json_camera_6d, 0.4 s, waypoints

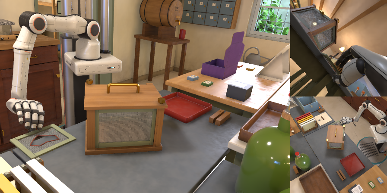R -463 143 1010, 35 74 -58, 55 -66 -51, 39, tips 22 36 177, 30 97 178, 5 97 178, -18 98 173, -39 101 155. Base. Camera 1282, 8 -92 -38
{"arm": {"position": [-0.463, 0.143, 1.010], "rotation": [0.759, 0.137, 0.637, 0.549, -0.660, -0.513], "gripper": 0.039, "thumb": [0.022, 0.036, 0.177], "index": [0.030, 0.097, 0.178], "middle": [0.005, 0.097, 0.178], "ring": [-0.018, 0.098, 0.173], "little": [-0.039, 0.101, 0.155]}, "base": [0.000, 0.000, 0.000]}

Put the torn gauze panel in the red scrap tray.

{"arm": {"position": [-0.442, 0.145, 0.992], "rotation": [0.755, 0.133, 0.642, 0.551, -0.660, -0.511], "gripper": 0.037, "thumb": [0.022, 0.038, 0.177], "index": [0.030, 0.096, 0.178], "middle": [0.005, 0.095, 0.178], "ring": [-0.018, 0.096, 0.173], "little": [-0.039, 0.099, 0.155]}, "base": [0.000, 0.000, 0.000]}
